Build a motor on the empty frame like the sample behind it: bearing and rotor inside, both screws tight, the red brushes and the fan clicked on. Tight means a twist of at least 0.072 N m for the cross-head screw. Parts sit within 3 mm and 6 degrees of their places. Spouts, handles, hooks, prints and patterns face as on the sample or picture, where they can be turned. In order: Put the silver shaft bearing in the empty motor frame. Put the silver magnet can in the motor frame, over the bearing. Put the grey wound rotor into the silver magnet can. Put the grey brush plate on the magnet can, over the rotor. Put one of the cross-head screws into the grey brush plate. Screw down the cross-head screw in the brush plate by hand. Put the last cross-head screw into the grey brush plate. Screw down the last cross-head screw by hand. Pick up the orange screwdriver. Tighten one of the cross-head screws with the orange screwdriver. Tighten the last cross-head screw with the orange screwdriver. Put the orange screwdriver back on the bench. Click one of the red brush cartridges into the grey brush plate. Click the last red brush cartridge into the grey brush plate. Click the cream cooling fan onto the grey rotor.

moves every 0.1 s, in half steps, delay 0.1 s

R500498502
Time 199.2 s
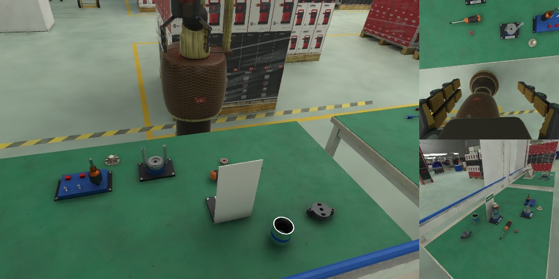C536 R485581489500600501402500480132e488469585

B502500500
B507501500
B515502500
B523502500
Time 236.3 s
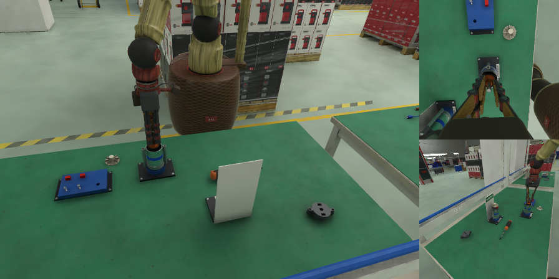C536 R461633428500600500475500597017e484491502

R500524504
R502526504
R502526504
R502524504
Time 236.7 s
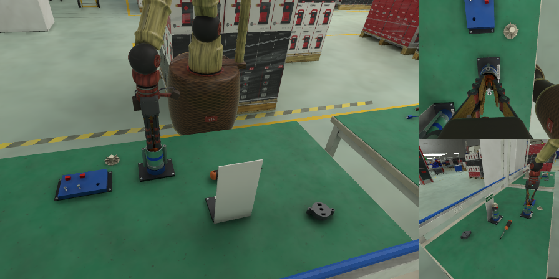C536 R460637428500600500475500597017e483493500

R502524504
R502526504
hold
R502526506
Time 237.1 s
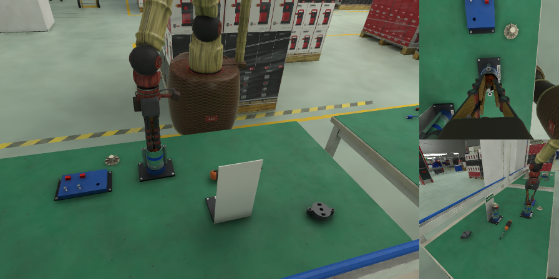C536 R460637428499600500475500597017e483494499

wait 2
R502510506
R502494506
R502492506
hold
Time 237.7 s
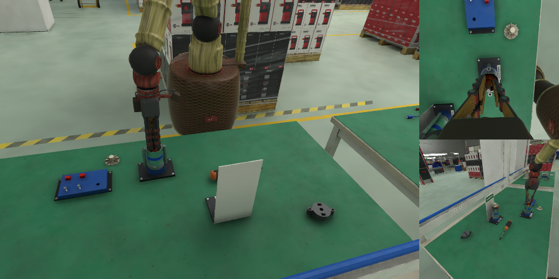C536 R460637428500600500475500597017e483493499

hold
hold
R502494504500500500511
R502496502
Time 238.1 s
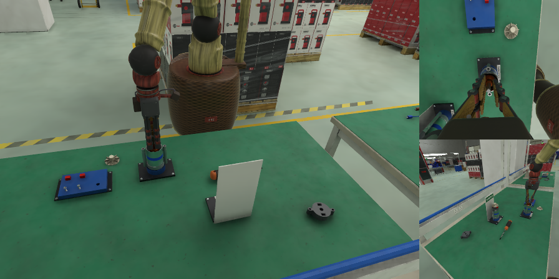C536 R460637428500600500475500597017e483493500

R502496502502500500500
hold
hold
hold
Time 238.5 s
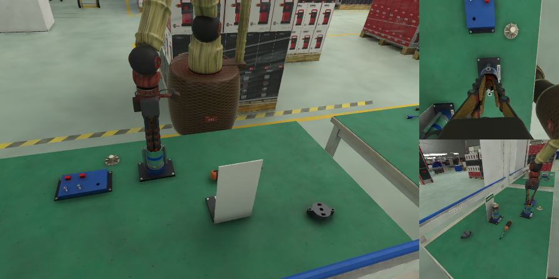C536 R460637428500600500475500597021e483493500

hold
hold
hold
R502476502
R502450502
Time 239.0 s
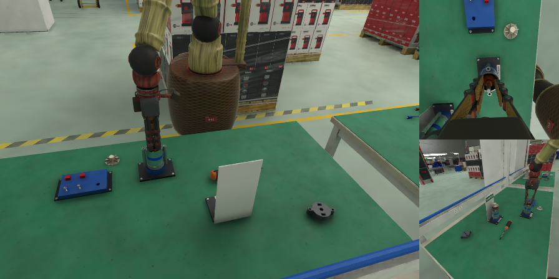C536 R461637428500600500475500597028e483493500

R506418502
R516402501500500500540
R544404495500500500540
R573424492500500500540
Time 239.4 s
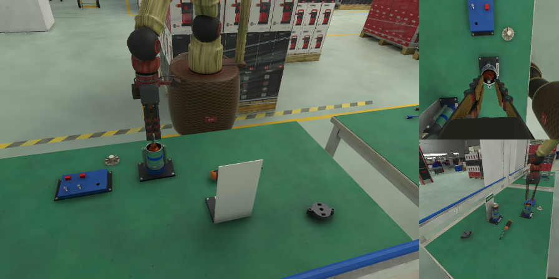C536 R462621428500600500475500597028e488485508

R599464490502500500540
R609496488502500500540
R613520487500500498540
R611524486500500498540
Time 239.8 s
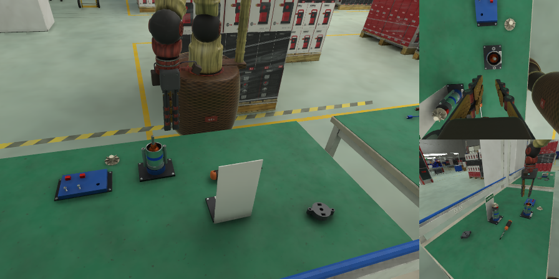C536 R482616426499600501475499597039e496483509

R611528488500500498535
R613528489
R613530487
R612528482
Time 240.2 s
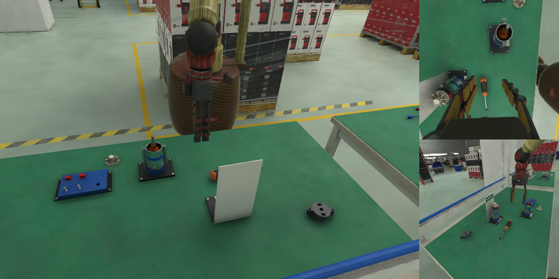C536 R504622423499600501475499597074e505486504

R610528478
R608528474
R607528470
R605528466
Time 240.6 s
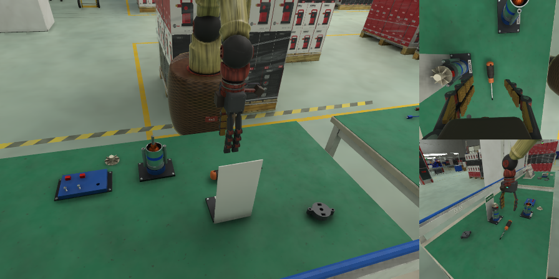C536 R526628418499600501475499597078e514492497

R603528462
R602530456
R598528451498502498500
R596528447
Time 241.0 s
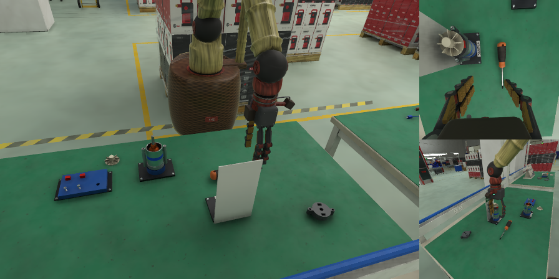C536 R547634410499600501475498597078e525500489

R594528445
R595528443
R595528441
R595526441
